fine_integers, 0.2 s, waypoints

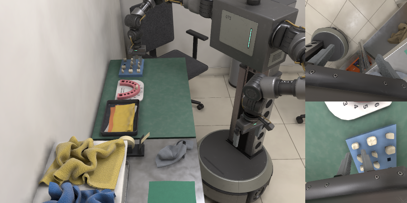R 354 -581 88, 0 0 -100, 75 -66 0, 26. L 379 328 149, 0 -1 -100, 99 -14 0, 108. Base. Camera 1190 850 1096, -42 -65 -63, -82 58 -5
35436,-58112,8827,28658,12860,32,2626,37880,32797,14865,23730,20556,-116,10772,0,0,0

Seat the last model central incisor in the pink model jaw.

33738,-60473,8710,28489,13235,31,2864,37905,32828,14844,23729,20555,-114,10772,0,0,4
